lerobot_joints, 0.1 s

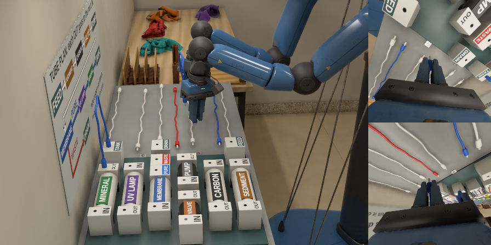R joints 6 12 111 20 -100 -34, 563 -193 138, 39 30 -87, -59 81 1, 13. L joints -26 37 76 0 -108 -58, 593 -39 138, 7 -4 -100, 99 10 7, 13. Torso joints 726. Base. Camera 1103 1199 848, -31 -82 -48, -93 37 -3
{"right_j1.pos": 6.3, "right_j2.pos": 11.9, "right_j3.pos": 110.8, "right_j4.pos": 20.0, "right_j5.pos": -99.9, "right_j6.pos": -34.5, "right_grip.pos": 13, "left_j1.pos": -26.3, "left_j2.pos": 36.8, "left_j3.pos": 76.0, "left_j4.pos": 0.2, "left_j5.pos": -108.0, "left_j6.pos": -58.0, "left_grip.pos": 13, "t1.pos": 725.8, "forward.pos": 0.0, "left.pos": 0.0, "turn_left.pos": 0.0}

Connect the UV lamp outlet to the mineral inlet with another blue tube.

{"right_j1.pos": 1.3, "right_j2.pos": 16.6, "right_j3.pos": 104.8, "right_j4.pos": 19.2, "right_j5.pos": -97.7, "right_j6.pos": -33.4, "right_grip.pos": 0, "left_j1.pos": -21.2, "left_j2.pos": 37.5, "left_j3.pos": 75.3, "left_j4.pos": 8.1, "left_j5.pos": -105.3, "left_j6.pos": -57.7, "left_grip.pos": 0, "t1.pos": 725.8, "forward.pos": 0.1, "left.pos": 0.0, "turn_left.pos": 0.0}
